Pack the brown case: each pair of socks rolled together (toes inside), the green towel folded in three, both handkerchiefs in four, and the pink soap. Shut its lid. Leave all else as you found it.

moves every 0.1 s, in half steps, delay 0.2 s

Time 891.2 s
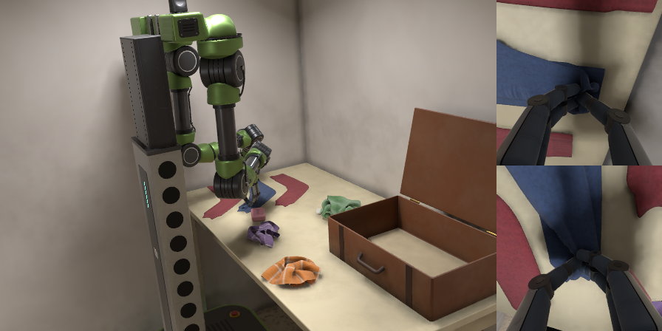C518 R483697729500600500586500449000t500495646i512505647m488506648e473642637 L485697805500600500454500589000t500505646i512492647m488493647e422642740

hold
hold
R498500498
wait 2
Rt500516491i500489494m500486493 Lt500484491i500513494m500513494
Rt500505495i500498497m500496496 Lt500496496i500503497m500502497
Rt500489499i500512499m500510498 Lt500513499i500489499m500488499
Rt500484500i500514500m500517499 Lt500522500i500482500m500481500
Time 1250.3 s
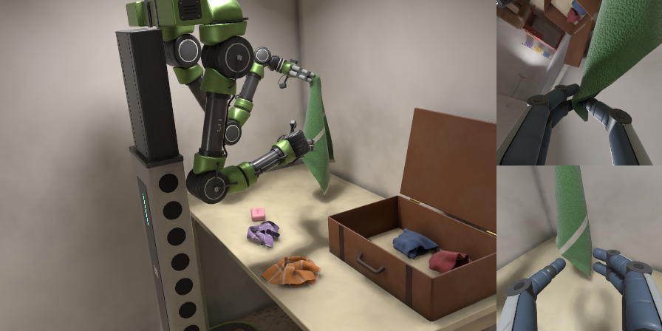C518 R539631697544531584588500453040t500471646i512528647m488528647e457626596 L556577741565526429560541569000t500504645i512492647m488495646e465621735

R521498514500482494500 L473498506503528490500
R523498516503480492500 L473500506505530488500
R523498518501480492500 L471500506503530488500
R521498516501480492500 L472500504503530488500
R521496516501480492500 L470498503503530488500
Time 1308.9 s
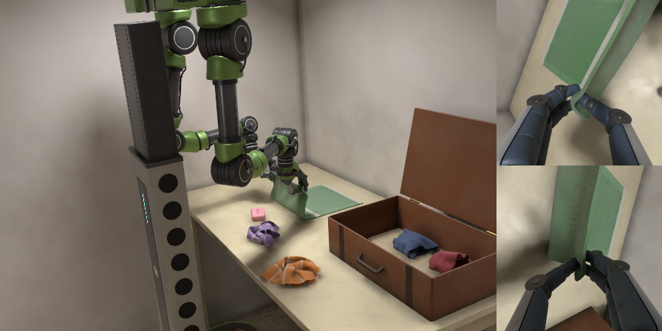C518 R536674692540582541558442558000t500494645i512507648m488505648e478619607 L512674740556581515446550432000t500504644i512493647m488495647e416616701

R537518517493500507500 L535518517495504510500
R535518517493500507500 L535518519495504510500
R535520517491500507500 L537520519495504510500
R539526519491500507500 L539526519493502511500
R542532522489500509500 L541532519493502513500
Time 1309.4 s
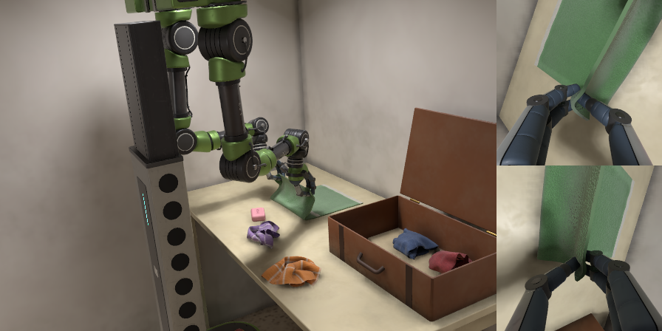C518 R544679695536586537560448561000t500494645i512507648m488505648e485618616 L519679744551585511442543431000t500504644i512493647m488495647e427618707

R544538522487500511500 L544538522493502513500
R544540522487500513500 L544540522493502515500
R539542519487500513500 L541542519491500515500
R535544517487500513500 L535544517491500515500
R531546515487500513500 L529546514493500513500
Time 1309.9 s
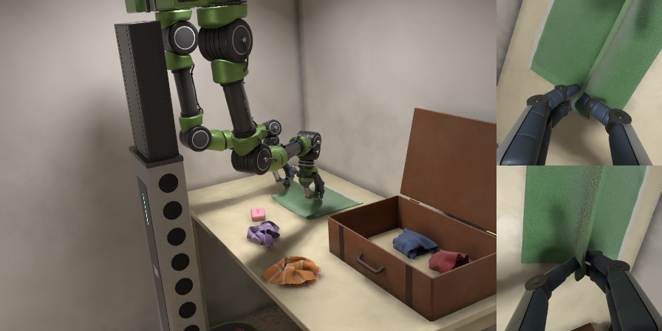C518 R552686700529591530564458565000t500494645i512507648m488505648e495616629 L528686748543590505437534430000t500504644i512493647m488495647e442618716

R527544514487500513500 L525542514493500511500
R517530509 L517530509495498510500
hold
R502504498
L498500498500500500500
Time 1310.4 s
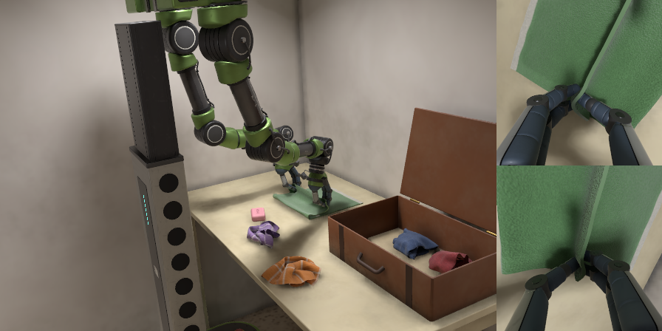C518 R558695703522595522567469568000t500494645i512507648m488505648e504611639 L533695751535594501435525428000t500504644i512493647m488495647e453616722

hold
hold
hold
R500500500
R500500502 L500500500
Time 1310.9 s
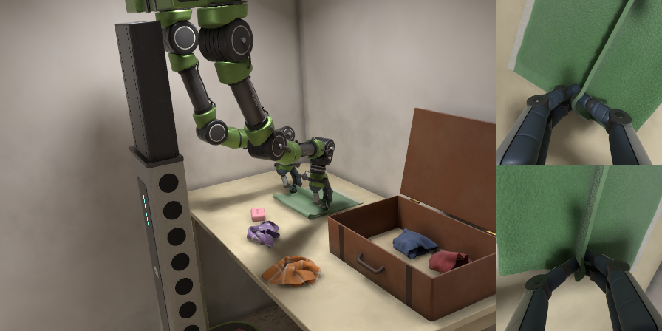C518 R558695703521595522567469568000t500494645i512507648m488505648e505611639 L533695751534594501435524428000t500504644i512493647m488495647e453616722

L500500500
hold
hold
R502498500t500520489m500482490 L502498502t500480488i500517491m500517491
R506496500t500510494i500491494m500492494 L506496502t500490494i500508495m500508495
R510494503t500490499i500509498m500511498 L510494505t500511500i500491499m500489499
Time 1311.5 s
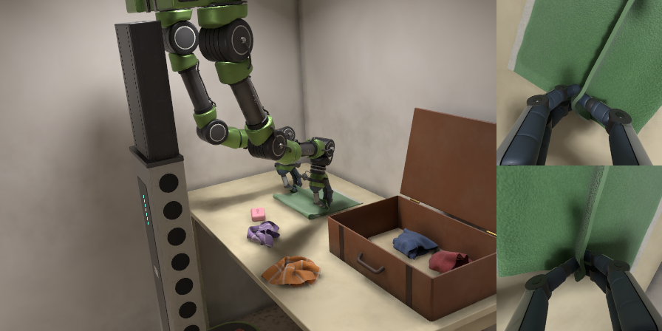C518 R558696703522595522567469568000t500494645i512507648m488505648e505611640 L534696752534594501435524428000t500504644i512493647m488495647e454616722

R510494503t500477501i500519499m500522499 L510494505t500524501i500479500m500483500
R510494503t500474502i500523500m500523500 L510492505t500525502i500477501m500475501
R510494503t500483502i500517501m500517501 L510492503t500521501m500480501
R510492505t500493500i500508500 L510492503t500509500i500493500m500489500
R510492505t500499500m500503500 L510492503t500503500m500497500
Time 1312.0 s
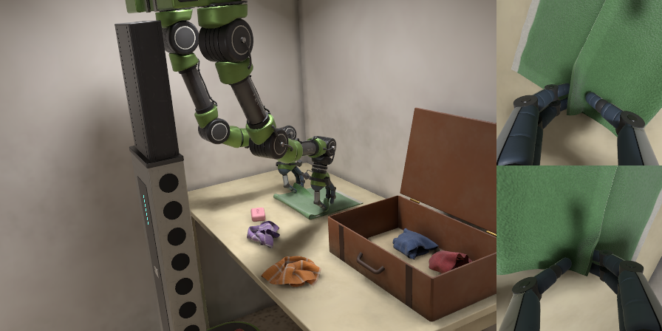C518 R560695704521595522567469568036t500472645i512526647m488525646e507610641 L536695753534594501435524428033t500526645i512473647m488476646e456615724

R510492505 L510492505
R510492503 L510492505
R510492503 L510492505
R510492503 L510492503
R510492505 L510492503i500501500
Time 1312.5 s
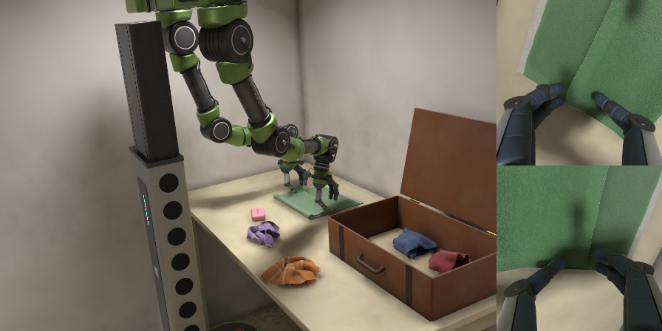C518 R563693705521595522567469568044t500469646i512530646m488530646e508609643 L538693754534594500435524428044t500531645i512470646m488470647e458615725

R510490505 L510490503
R512488505 L510488505
R512484505 L512486505
R515474507 L515474507
R519460508 L519462508
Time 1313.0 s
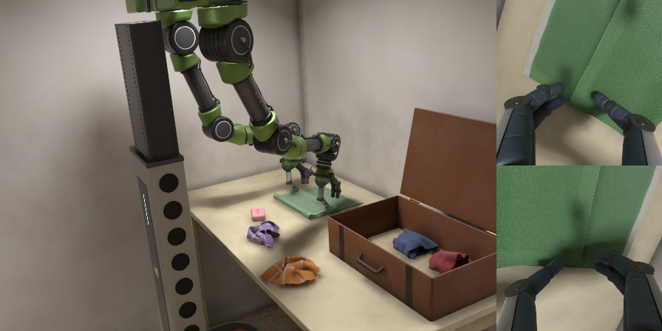C518 R565692707521595522567469568044t500469646i512530646m488530646e510608644 L540692755534594501435524428044t500531645i512470646m488470647e460614726

R523448510 L523448510
R523444510 L523442510
R515458507 L517456507
R508474503
L502490500
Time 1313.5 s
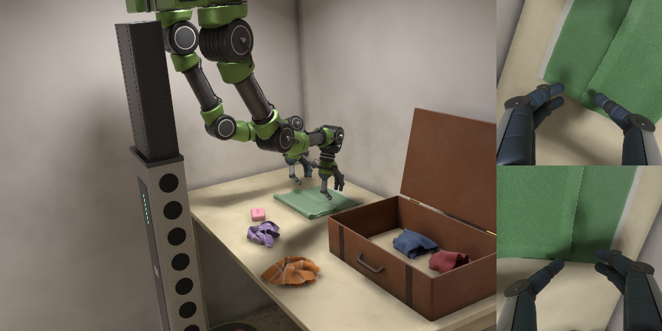C518 R569683709522595522567469568044t500469646i512530646m488530646e512606646 L544684757534594501435524428044t500531645i512470646m488470647e462613727

hold
hold
hold
hold
hold
L498498498
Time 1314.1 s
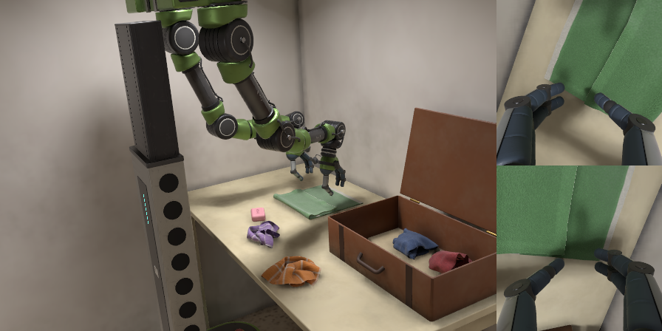C518 R570681709521595522567469568044t500469646i512530646m488530646e512606646 L545682758534594501435524428044t500531645i512470646m488470647e463613728

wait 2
R502494496504516502500t500502500i500499500m500499500 L503492492500494500500t500498500i500502500m500502500
R505488492506532504500t500508498i500495499m500495499 L507486487500486500500t500492499i500506499m500506499
R509484491509544507500t500503500i500498500m500498500 L509482483500480500500t500497500i500502500m500503500
R509482489509548507500t500508498i500494499m500494499 L511482483500478502500t500491498i500507499m500507499
R509482489509548507500t500497501i500501501m500500501 L511482483498478502500t500503501i500498501m500498501
R509482489509548507500 L513480483498478502500
R509482491509548507500 L513480483498478500500
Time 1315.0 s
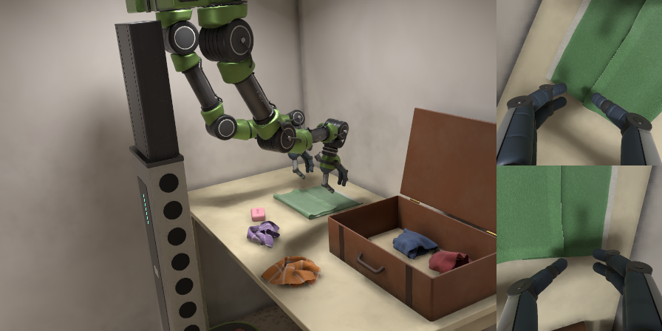C518 R571680708523595521580469552035t500475645i512527646m488527646e513607644 L546679756534594503442524422034t500525645i512474646m488475646e462613726

R509480491509548507500i500501500m500501500 L511480483500478500500m500498500
R509480491509548507500 L511482483500478500500
R509482489509550507500 L511480483500478500500
R507482489511550507500 L511482483498478502500
R507482489511550507500 L513480483498478502500
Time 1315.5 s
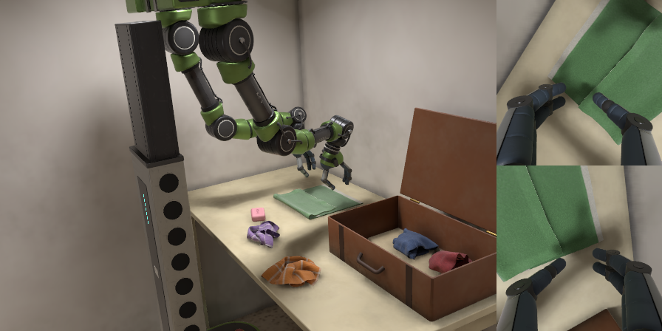C518 R574676706526595518594471516039t500471646i512528647m488528647e513608640 L550676752532594508456523413040t500529646i512472647m488472647e462613725

R509480491511548507500 L513482483498478502500
R509482491509548507500 L513482483500478500500
R509482491509548507500 L511482483500478500500
R509482491509546507500 L511482485498478500500
R505486492508534505500 L507486489498484500500
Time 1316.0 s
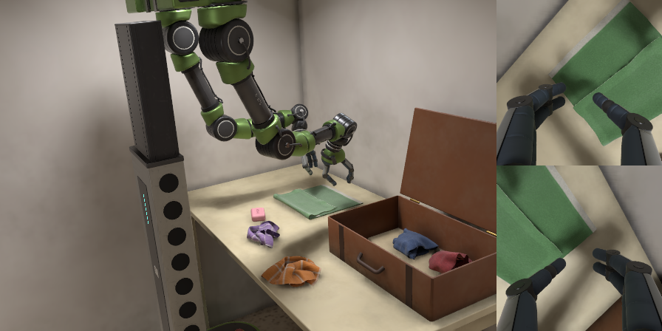C518 R576672704527595516595476481039t500471646i512528647m488528647e511610636 L552672749529595512470521407040t500529646i512472647m488472647e462613723

R500492496504518502500
hold
hold
hold
hold
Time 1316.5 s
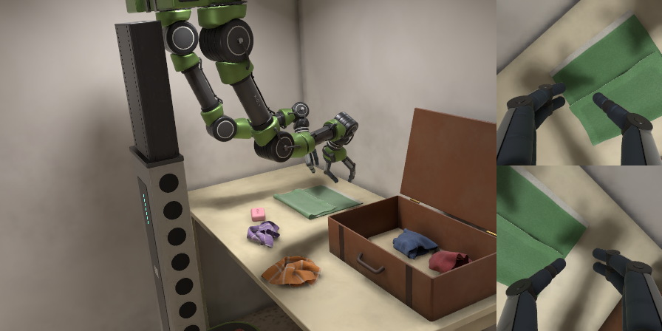C518 R577670703527595515591480463039t500471646i512528647m488528647e510611635 L554670748528595514478521405040t500529646i512472647m488472647e462614723

L498498498
R498498498
hold
R498498498
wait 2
B503503500
B510513500
B518525500
B522532500
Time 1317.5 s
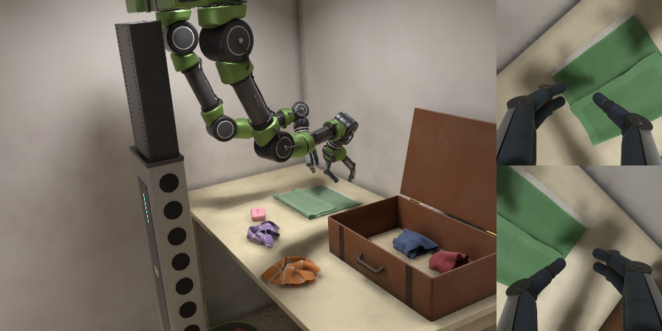C518 R577670705527595515591480463039t500471646i512528647m488528647e511611637 L554670749528595515478521405040t500529646i512472647m488472647e463614726

B520529500
B513517501
hold
hold
hold
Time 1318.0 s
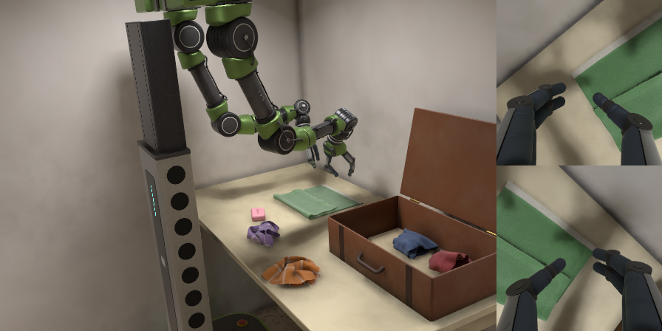C518 R580671723527595513591479464039t500471646i512528647m488528647e513611651 L557671767528595513478519404040t500529646i512472647m488472647e465614739

hold
hold
hold
hold
hold
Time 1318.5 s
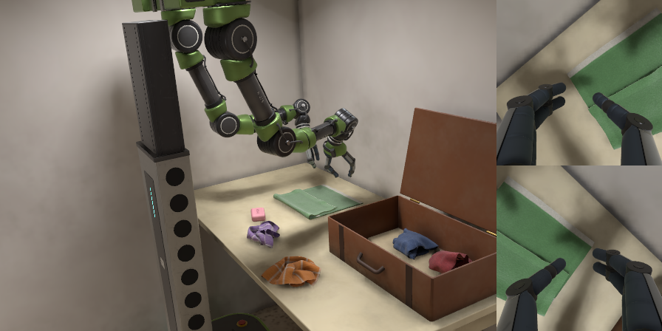C518 R580670719527595515591480463039t500471646i512528647m488528647e513611650 L557670763528595514478521405040t500529646i512472647m488472647e465613739

hold
hold
hold
hold
hold
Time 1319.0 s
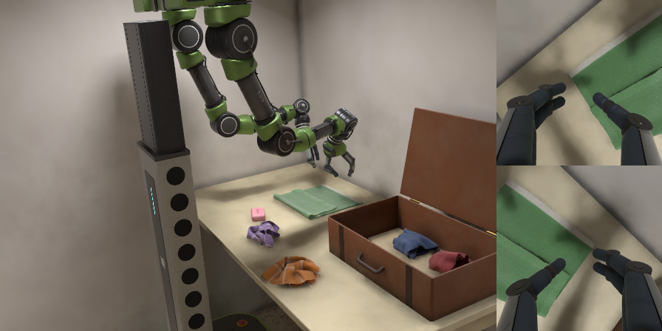C518 R580670719527595515591480463039t500471646i512528647m488528647e513611650 L557670763528595514478521405040t500529646i512472647m488472647e465614739

R498504500 L498504500
R496518498e502518502 L498516498e502518500
R496536498e502536502 L496534498e502536500
R498554498e502550502 L498554498e504550502
R500562500e504554502 L498564500e504554502
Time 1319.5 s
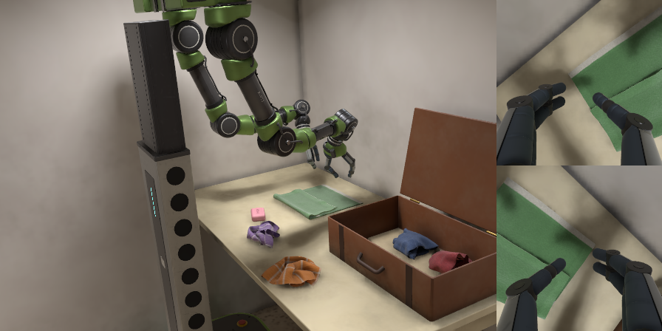C518 R580673719527595515591480463039t500471646i512528647m488528647e513613650 L557673764528595514478521405040t500529646i512472647m488472647e465616739

R500564500e504554502 L500564500e504554502
R498560500e502554502 L498560500e502554500
R498554498e502554502 L498552498e502554500
R498542498e502554500 L498542498e502554500
R498526498e502542502 L498526498e504542500
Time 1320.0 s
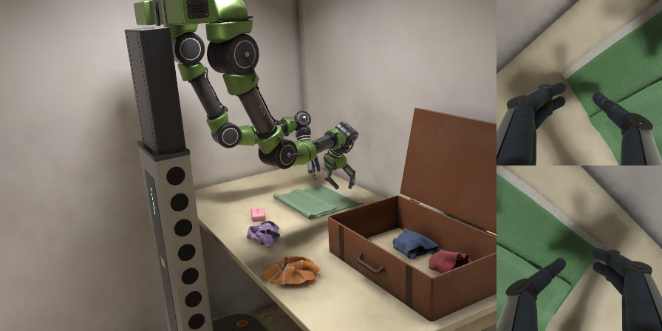C518 R580685719527595514591480463039t500471646i512528647m488528647e513622650 L557684764528595514478521405040t500529646i512472647m488472647e465625739

hold
hold
hold
hold
R508506499495496508500t500502500i500498500m500498500 L508506503497504510500t500498499i500502499m500502499
R518512498491492517500t500507498i500494499m500495499 L516514505493508517500t500493498i500506498m500506498
